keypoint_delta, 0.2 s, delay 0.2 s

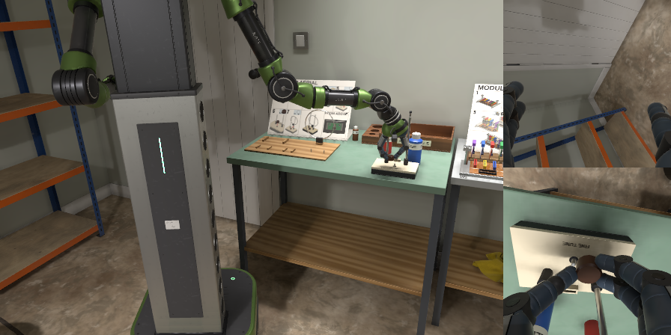R 498 548 1404, 1 98 19, -97 -3 23, 17, tips 0 -18 145, 12 17 146, -12 16 146. L -497 407 1617, 3 50 87, -2 87 -50, 126, tips 0 75 145, 12 -74 147, -12 -74 147. Base. Camera 1367, -2 37 93, 100 6 0

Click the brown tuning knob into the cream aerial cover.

R519515509488499501518501494t500528487i500475488m500475488 L501500500t500500500i500500500m500500500 B500500500
